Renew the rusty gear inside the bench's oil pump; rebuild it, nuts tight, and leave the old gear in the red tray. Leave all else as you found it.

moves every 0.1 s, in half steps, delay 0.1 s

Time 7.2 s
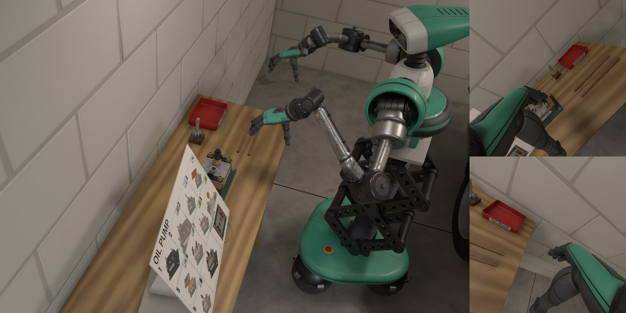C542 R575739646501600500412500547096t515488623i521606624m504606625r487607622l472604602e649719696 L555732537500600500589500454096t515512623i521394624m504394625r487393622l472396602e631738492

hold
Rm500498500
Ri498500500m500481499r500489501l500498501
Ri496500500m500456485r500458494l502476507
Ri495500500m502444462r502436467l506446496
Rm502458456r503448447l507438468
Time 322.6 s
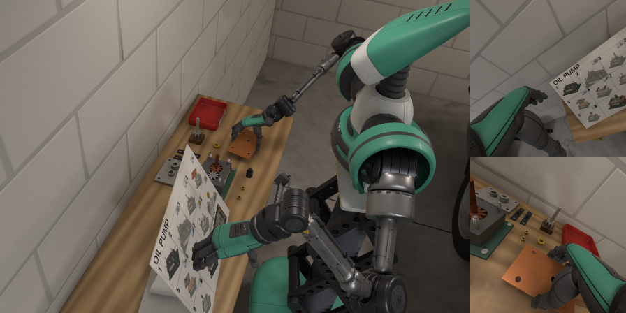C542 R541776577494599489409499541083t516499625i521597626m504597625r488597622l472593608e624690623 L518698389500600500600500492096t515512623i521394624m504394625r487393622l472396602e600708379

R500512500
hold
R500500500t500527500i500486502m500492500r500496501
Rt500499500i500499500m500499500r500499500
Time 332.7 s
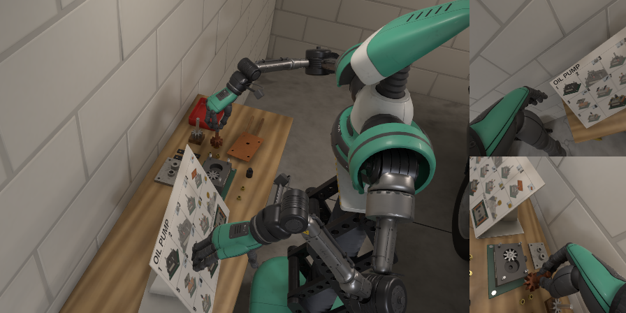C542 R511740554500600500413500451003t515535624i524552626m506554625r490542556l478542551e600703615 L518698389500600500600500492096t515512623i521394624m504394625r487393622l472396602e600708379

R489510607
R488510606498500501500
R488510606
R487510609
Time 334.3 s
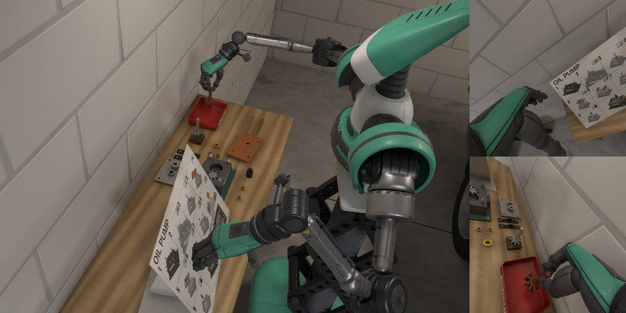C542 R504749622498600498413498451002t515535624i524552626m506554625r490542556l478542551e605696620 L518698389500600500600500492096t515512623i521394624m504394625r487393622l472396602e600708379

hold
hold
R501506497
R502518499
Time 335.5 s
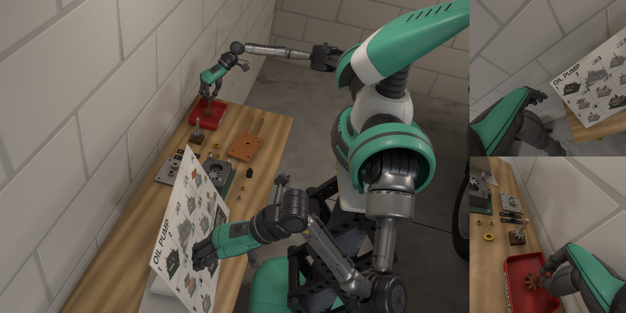C542 R504760622498600496413496451002t515535624i524552626m506554625r490543556l478542551e604701618 L518698389500600500600500492096t515512623i521394624m504394625r487393622l472396602e600708379

Rt501503499i499498499m500498499
Rt500499500i500501500m500501500
Rt500499500
Rt500498500i500502500m500502500
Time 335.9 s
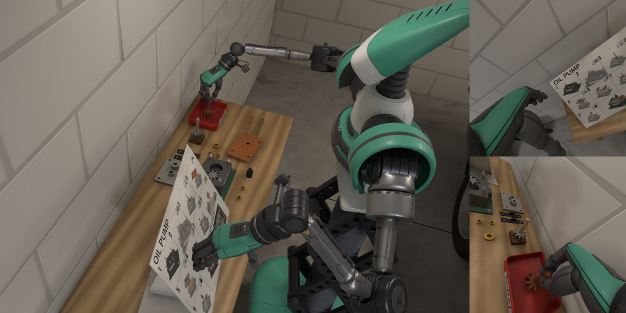C542 R504761621498600496413496451004t515535624i524552626m506555625r490543556l478542551e604701617 L518698389500600500600500492096t515512623i521394624m504394625r487393622l472396602e600708379

Rt500498500i500502500m500502500
Rt500496500i500504500m500504500
Rt500492500i500513500m500510500r500498504l501498503
Rt500489500i500516500m500513500r500499504l500499503
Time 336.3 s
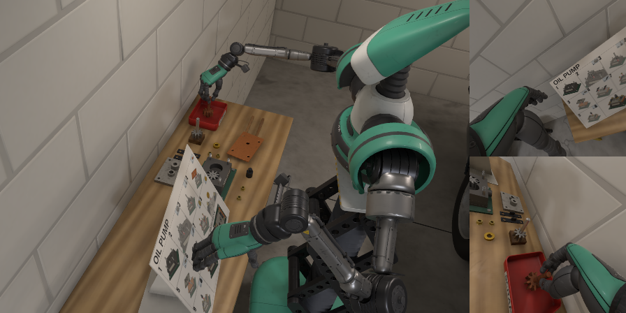C542 R504761622498600496413497451009t515532625i524555626m506558625r490543556l478542551e604701618 L518698389500600500600500492096t515512623i521394624m504394625r487393622l472396602e600708379

Rt500493500r500498507l501498506
Ri500506500l500499503
Rr500500504l500500503
Rr500500502l500500502
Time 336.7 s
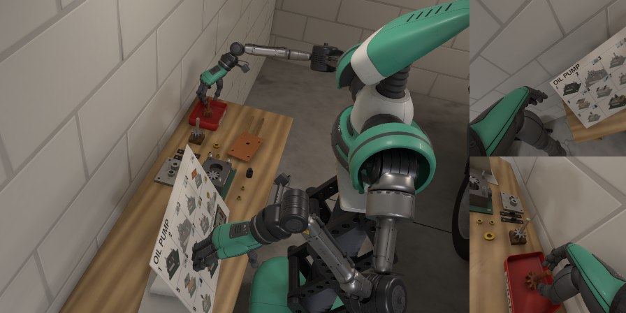C542 R504761622498600496413497451032t515523625i524570626m506570625r490540562l478539557e604701618 L518698389500600500600500492096t515512623i521394624m504394625r487393622l472396602e600708379

Rr500500502l501499502
Rr500500502l501499502
hold
Rr500500501
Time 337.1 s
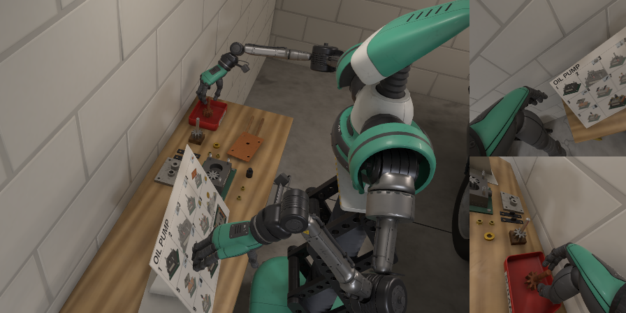C542 R504761622498600496413497451033t515523625i524570626m506571625r490540565l479539559e604701618 L518698389500600500600500492096t515512623i521394624m504394625r487393622l472396602e600708379

hold
hold
hold
hold
R497480492
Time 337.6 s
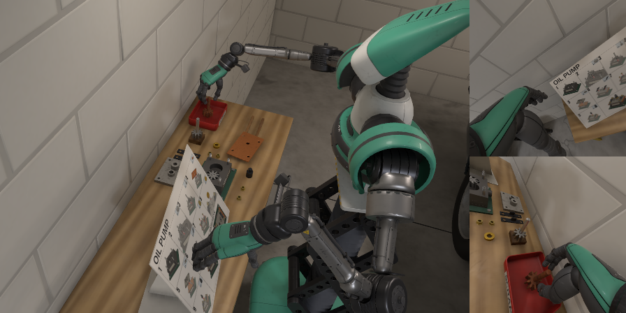C542 R504761622498600496413497451033t515523625i524570626m506571625r490540566l479539560e604701618 L518698389500600500600500492096t515512623i521394624m504394625r487393622l472396602e600708379

R494460480
R488452453502500499500
R482458425503500498500
R477470405503500498500
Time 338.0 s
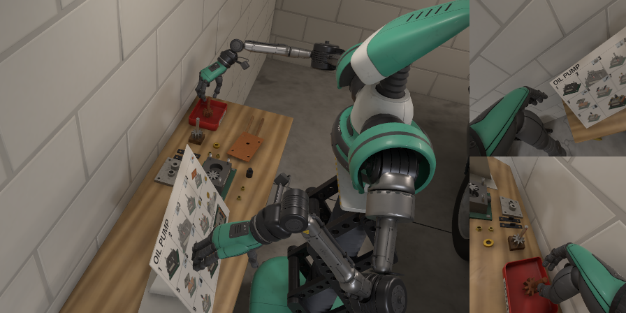C542 R503755617498600497413497451033t515523625i524570626m506571625r490540566l479539560e604699618 L518698389500600500600500492096t515512623i521394624m504394625r487393622l472396602e600708379

R474480398503500498500
R474492398503500498500
R474498402503500498500
R479510420
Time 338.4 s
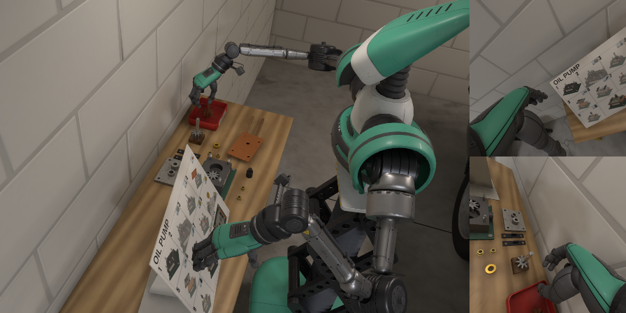C542 R498750597500600500413500451033t515523625i524570626m506571625r490540566l479539560e600700617 L518698389500600500600500492096t515512623i521394624m504394625r487393622l472396602e600708379

R486520442502500499500
R494520468
R497516488
hold
